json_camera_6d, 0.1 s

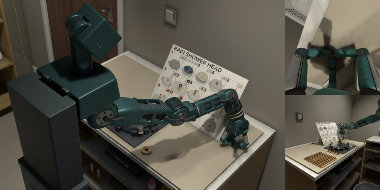R 400 220 1639, -3 79 61, -75 -42 51, 11, tips 0 -14 136, 12 7 136, -12 7 136. Base. Camera 1171, 3 -79 -61
{"arm": {"position": [0.400, 0.220, 1.639], "rotation": [-0.664, 0.441, -0.604, -0.747, -0.424, 0.512], "gripper": 0.011, "thumb": [0.000, -0.014, 0.136], "index": [0.012, 0.007, 0.136], "middle": [-0.012, 0.007, 0.136]}, "base": [0.000, 0.000, 0.000]}

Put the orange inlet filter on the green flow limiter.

{"arm": {"position": [0.401, 0.214, 1.634], "rotation": [-0.664, 0.441, -0.604, -0.747, -0.424, 0.512], "gripper": 0.000, "thumb": [0.000, -0.012, 0.135], "index": [0.009, 0.005, 0.134], "middle": [-0.009, 0.005, 0.134]}, "base": [0.000, 0.000, 0.000]}
